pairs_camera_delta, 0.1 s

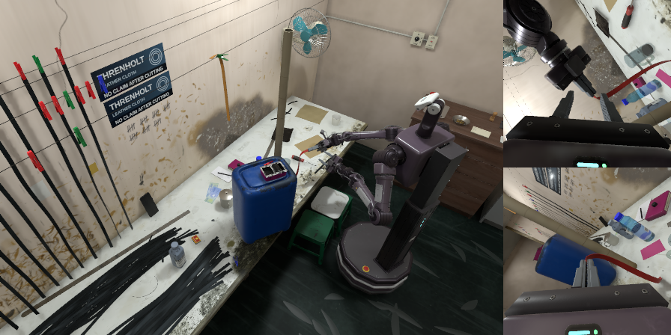R 382 -117 2135, -91 33 -25, -18 23 96, 2. L 463 -72 2091, -56 -53 64, -49 83 25, 50. Base. Camera 1706, 1 -72 -69

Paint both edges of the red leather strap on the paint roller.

R: position x=-8 y=-17 z=-17 rotation rx=-0.2 ry=+0.3 rz=+1.2 grip=-1 | L: position x=+0 y=-21 z=-18 rotation rx=+5.8 ry=-10.5 rz=+10.3 | base forward=+0 left=+0 turn_left=+0.0
